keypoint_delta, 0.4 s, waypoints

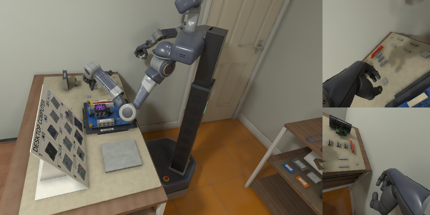R -75 615 1463, 0 100 0, -91 0 42, 9, tips 17 30 107, 18 65 108, 7 43 74, -10 41 66, -21 39 59. L -347 687 1090, -14 99 6, 32 10 -94, 17, tips 15 -31 125, 24 -63 125, 6 -63 125, -10 -41 66, -21 -39 60. Base. Camera 797, 8 58 81, 99 -14 0

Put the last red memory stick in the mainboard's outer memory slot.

R500500500505500498497500502t500500500i500501500m500500500r500500500l500500499 L421500648514501507516502499t500500500i500500500m500500500l500500500 B500500500
